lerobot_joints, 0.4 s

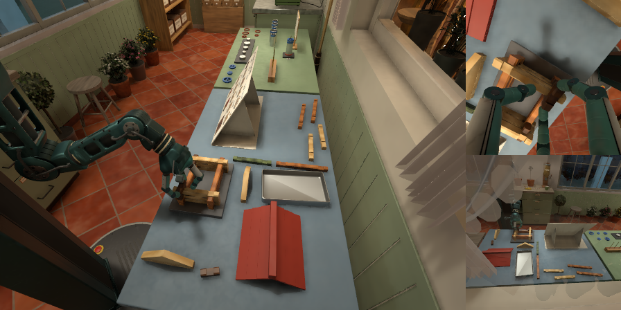R joints 24 -10 123 -19 -70 -159, 346 -170 95, 4 -12 -99, -69 71 -11, 46, tips 0 -23 149, 31 18 152, -30 18 152. Torso joints 696. Base. Camera 223 -614 666, 40 58 -71, 81 -59 -3
{"j1.pos": 23.8, "j2.pos": -10.5, "j3.pos": 122.9, "j4.pos": -19.5, "j5.pos": -69.9, "j6.pos": -159.5, "grip.pos": 31, "thumb_x.pos": 0.0, "thumb_y.pos": -23.2, "thumb_z.pos": 148.7, "index_x.pos": 30.6, "index_y.pos": 17.7, "index_z.pos": 151.9, "middle_x.pos": -30.4, "middle_y.pos": 17.5, "middle_z.pos": 151.9, "t1.pos": 695.8, "forward.pos": 0.0, "left.pos": 0.0, "turn_left.pos": 0.0}

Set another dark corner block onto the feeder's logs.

{"j1.pos": 24.1, "j2.pos": -11.4, "j3.pos": 123.2, "j4.pos": -19.3, "j5.pos": -69.3, "j6.pos": -159.6, "grip.pos": 21, "thumb_x.pos": 0.0, "thumb_y.pos": -23.0, "thumb_z.pos": 148.3, "index_x.pos": 14.6, "index_y.pos": 8.2, "index_z.pos": 146.5, "middle_x.pos": -14.5, "middle_y.pos": 8.2, "middle_z.pos": 146.5, "t1.pos": 695.7, "forward.pos": -0.1, "left.pos": 0.0, "turn_left.pos": 0.0}
